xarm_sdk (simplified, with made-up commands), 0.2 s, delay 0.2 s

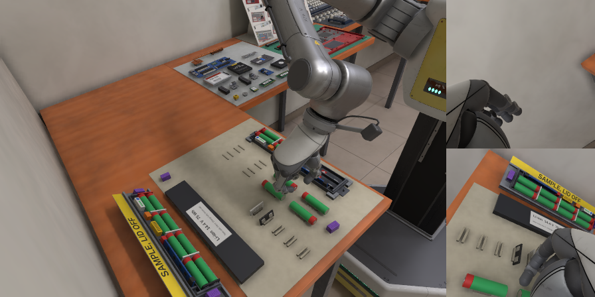R 592 -101 61, -19 3 -98, 94 -30 -19, 13, tips 16 30 122, 18 72 123, 7 47 80, -11 44 71. L 625 299 306, 0 0 -100, -100 0 0, 104, tips 9 10 133, 25 -112 135, 6 -113 135, -11 -113 131. Base. Camera 930 140 530, -41 -64 -65, -79 61 -10
right.set_servo_cartesian([592.2, -101.4, 61.4, -169.3, 1.7, 72.7])
right.set_gripper_position(107)
right.move_thumb(16.3, 30.1, 122.1)
right.move_index(17.7, 71.6, 123.3)
right.move_middle(6.7, 47.0, 80.0)
right.move_ring(-10.8, 43.7, 71.2)
left.set_servo_cartesian([624.6, 299.4, 306.2, 179.9, 0.0, -90.0])
left.set_gripper_position(850)
left.move_thumb(8.8, 10.0, 133.1)
left.move_index(24.9, -112.4, 134.9)
left.move_middle(6.5, -112.6, 135.3)
left.move_ring(-11.3, -113.3, 131.3)
base.move(0.0, 0.0, 0.0)

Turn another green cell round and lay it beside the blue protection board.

right.set_servo_cartesian([613.7, -83.0, 56.3, -167.1, 1.1, 86.0])
right.set_gripper_position(108)
right.move_thumb(16.3, 29.9, 122.1)
right.move_index(17.5, 71.5, 123.2)
right.move_middle(6.6, 47.4, 79.8)
right.move_ring(-10.8, 43.8, 71.1)
left.set_servo_cartesian([624.4, 299.5, 306.2, 179.9, 0.0, -90.0])
